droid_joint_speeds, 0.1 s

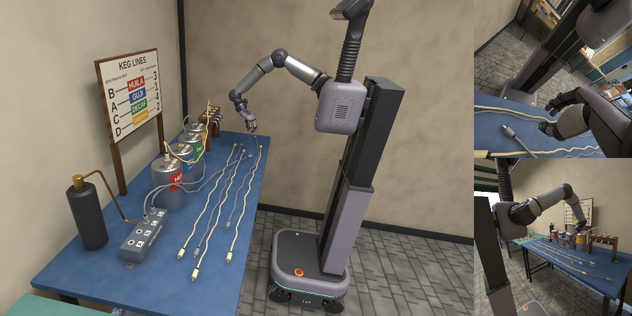R joints 120 12 4 80 4 -77 -152, 431 -178 181, -8 -5 -99, -83 55 4, 19, tips 12 23 104, 20 55 105, 5 55 105, -8 34 55. Torso joints 809. Base. Camera 305 1144 726, 13 -87 -48, -98 -17 5

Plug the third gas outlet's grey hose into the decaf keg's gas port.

[-0.57, -0.03, 0.04, -0.34, 0.03, 0.22, -0.10, 0.77, 0.000, 0.000, 0.000, 0.000, 0.000, 0.000, 0.000, 0.000, 0.000, 0.000, 0.000, 0.000, -0.007, 0.000, 0.000, 0.00]
